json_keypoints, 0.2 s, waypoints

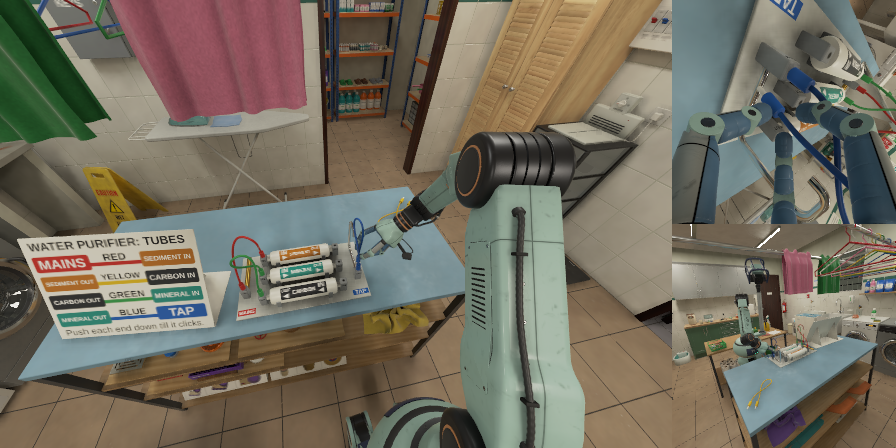R 473 19 90, -3 73 -69, 6 69 73, 26, tips 0 -21 146, 18 11 147, -18 10 147. Base. Head -12 46. Camera 50 194 687, 68 -14 -72, -20 -98 0
{"arm": {"points": [476.2, -68.5, 172.0, 471.3, 3.0, 73.0, 474.3, 34.8, 106.6], "thumb": [0.0, -21.4, 146.5], "index": [18.2, 10.7, 146.6], "middle": [-18.3, 10.4, 146.5]}, "base": [0.0, 0.0, 0.000], "head": [-0.201, 0.800]}

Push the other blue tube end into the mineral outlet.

{"arm": {"points": [476.7, -64.1, 171.9, 471.6, 7.3, 72.9, 474.6, 39.2, 106.6], "thumb": [0.0, -21.5, 146.4], "index": [17.6, 10.1, 146.3], "middle": [-18.0, 10.6, 146.4]}, "base": [-0.2, 0.2, 0.000]}
